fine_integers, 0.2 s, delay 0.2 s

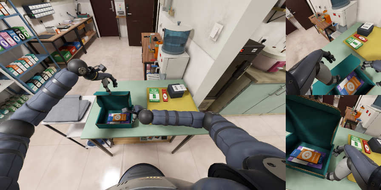R 465 8 904, 5 37 -93, 98 -21 -3, 67, tips 15 5 125, 24 88 125, 6 88 125, -10 41 66, -21 39 59. L 578 120 1070, -19 -23 -96, -93 35 10, 52, tips 15 -14 124, 24 -80 125, 6 -81 126, -10 -40 66, -21 -39 59. Base. Head -8 48. Camera 127 -12 1487, 66 -9 -74, -13 -99 0
46458,810,90402,-22233,-17887,-4047,6743,1507,533,12456,2365,8767,12544,632,8785,12542,-983,4056,6635,-2147,3889,5933,57795,12023,106974,16348,-23369,1185,5197,1491,-1354,12416,2357,-8019,12514,617,-8083,12568,-1033,-4038,6638,-2137,-3889,5944,0,0,0,-1324,8385

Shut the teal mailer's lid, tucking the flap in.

48782,542,90191,-22290,-17820,-4028,6733,1515,545,12458,2363,8787,12544,627,8767,12536,-984,4056,6649,-2150,3891,5972,57886,12150,106914,16340,-23359,1192,5179,1482,-1353,12448,2400,-7939,12540,615,-8080,12572,-1046,-4062,6643,-2100,-3895,5921,-2,0,2,-1307,8383
